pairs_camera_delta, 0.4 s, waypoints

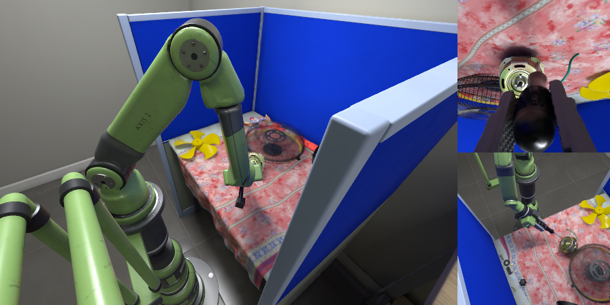R 56 83 683, 12 14 98, -98 17 9, 31. Camera 646, 0 -76 -65

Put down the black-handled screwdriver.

position x=-10 y=-5 z=-33 rotation rx=+1.3 ry=-2.1 rz=-19.9 grip=-30
